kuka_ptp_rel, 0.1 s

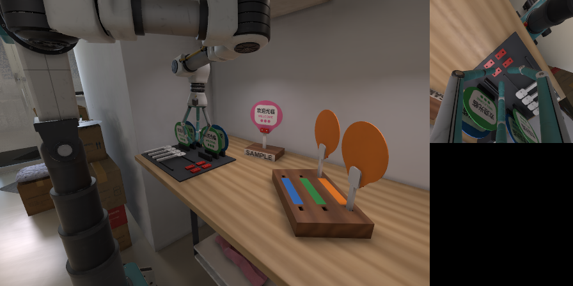R joints 88 33 -102 120 87 -79 -22, 453 -40 958, -9 3 -100, -31 95 6, 33, tips 0 -23 199, 20 12 199, -20 12 200. Torso joints 453. Base. Camera -16 -716 1209, 61 73 -31, 75 -66 -4

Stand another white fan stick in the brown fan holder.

PTP_REL {A1 -0.54, A2 -2.70, A3 -0.20, A4 -1.48, A5 -0.39, A6 -0.02, A7 -5.08}
GRIP(33.0)
